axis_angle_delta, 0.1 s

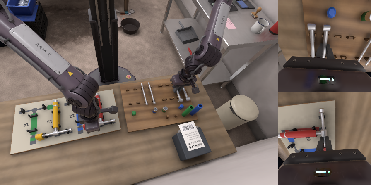R 531 -119 846, 0 0 -100, 100 2 0, 7. L 425 318 833, 0 1 -100, -3 -100 -1, 11. Base. Camera 754 -50 1522, -44 21 -87, 23 97 11

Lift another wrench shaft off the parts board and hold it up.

right position: 0.0 0.0 -0.5; rotation: 0.03 -1.00 0.05 0.2; gripper: 0.0
left position: 0.0 0.0 -0.1; gripper: 0.0
base: 0.0 0.0 0.0
